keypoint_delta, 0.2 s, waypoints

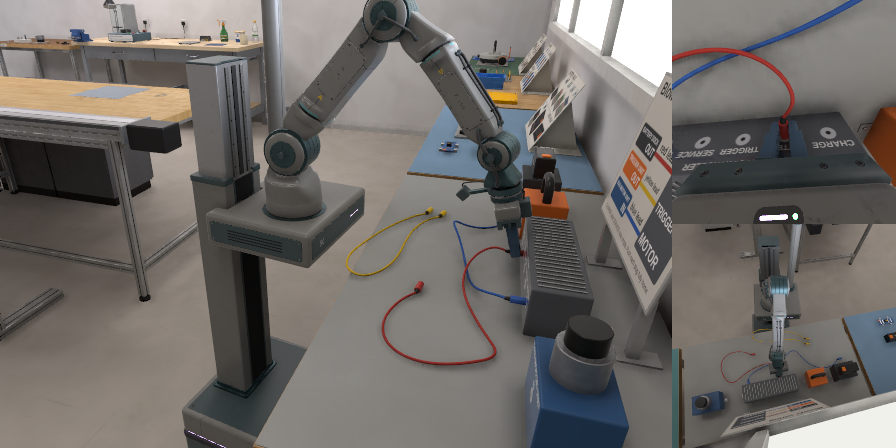R 393 509 941, 27 96 -10, 32 1 95, 13. Base. Camera 566, 0 43 90, 100 0 0

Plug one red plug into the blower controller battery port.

R499500500495500488503500517 B500500500
